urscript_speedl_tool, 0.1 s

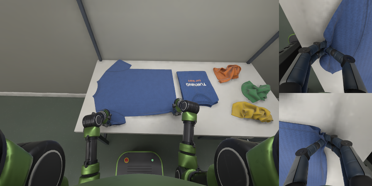R 268 805 346, 0 100 0, 20 0 -98, 0, tips 0 -9 145, 12 4 147, -12 5 147. L -223 805 267, 0 100 1, 32 -1 95, 0, tips 0 8 145, 12 -4 146, -12 -4 146. Base. Head 0 57. Camera 1623, 0 84 54, 100 0 0

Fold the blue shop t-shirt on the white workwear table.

speedl(in_tool([0.001, -0.007, -0.025, 0.00, 0.00, 0.00]), a=5) # right
rq_move(255) # right
set_thumb([0.000, 0.000, 0.000]) # right
set_index([0.000, 0.000, 0.000]) # right
set_middle([0.000, 0.000, 0.000]) # right
speedl(in_tool([0.003, 0.011, -0.061, 0.00, 0.00, 0.00]), a=5) # left
rq_move(255) # left
set_thumb([0.000, 0.000, 0.000]) # left
set_index([0.000, 0.000, 0.000]) # left
set_middle([0.000, 0.000, 0.000]) # left
set_base([0.000, 0.000, 0.00])
set_head([0.00, 0.00])
